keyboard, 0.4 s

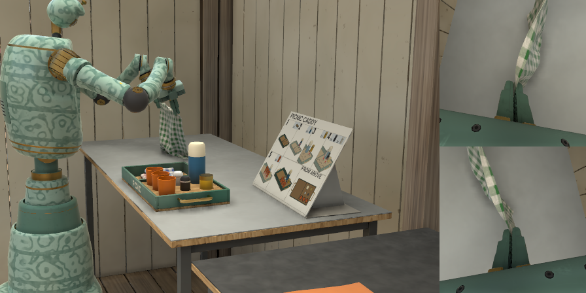R -181 338 2558, 22 90 38, 90 -34 27, 2. L -273 340 2780, 42 90 -11, -83 33 -44, 2. Base. Camera 556, 0 19 98, 100 0 0

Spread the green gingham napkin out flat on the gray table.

R> a46 f38 s18 i1 l1 x2 L> a46 f37 s19 i1 q1 l1 x2
